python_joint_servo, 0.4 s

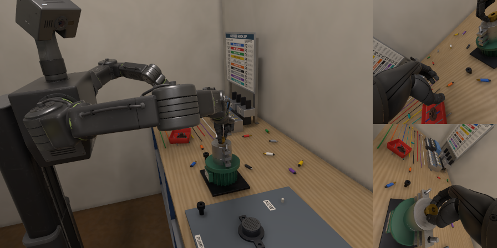R joints 99 26 -110 90 91 -39 11, 563 -6 190, 0 -2 -100, 58 81 -2, 20, tips 13 24 104, 20 57 105, 4 55 104, -8 34 51, -18 34 46. L joints 109 78 -109 133 61 -67 62, 451 272 240, 0 0 -100, -100 0 0, 32, tips 12 -17 104, 20 -61 105, 5 -62 105, -8 -34 56, -18 -33 50. Torso joints 830. Base. Camera 284 -818 604, 17 91 -37, 97 -22 -9
right.servo_j([1.728, 0.462, -1.918, 1.578, 1.583, -0.675, 0.197])
right.gripper.move(0.020)
right.move_thumb(0.013, 0.024, 0.104)
right.move_index(0.020, 0.057, 0.105)
right.move_middle(0.004, 0.055, 0.104)
right.move_ring(-0.008, 0.034, 0.051)
right.move_little(-0.018, 0.034, 0.046)
left.servo_j([1.905, 1.358, -1.901, 2.323, 1.056, -1.173, 1.088])
left.gripper.move(0.032)
left.move_thumb(0.012, -0.017, 0.104)
left.move_index(0.020, -0.061, 0.105)
left.move_middle(0.005, -0.062, 0.105)
left.move_ring(-0.008, -0.034, 0.056)
left.move_little(-0.018, -0.033, 0.050)
torso.move(0.830)
base.move(0.000, 0.000, 0.000)

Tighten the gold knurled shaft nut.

right.servo_j([1.777, 0.295, -1.962, 1.685, 1.050, -1.171, 1.626])
right.gripper.move(0.005)
right.move_thumb(0.015, 0.044, 0.097)
right.move_index(0.018, 0.045, 0.102)
right.move_middle(0.004, 0.046, 0.101)
right.move_ring(-0.008, 0.035, 0.048)
right.move_little(-0.018, 0.035, 0.044)
left.servo_j([1.901, 1.358, -1.904, 2.322, 1.050, -1.170, 1.089])
left.move_thumb(0.013, -0.017, 0.104)
left.move_little(-0.018, -0.033, 0.049)
torso.move(0.831)
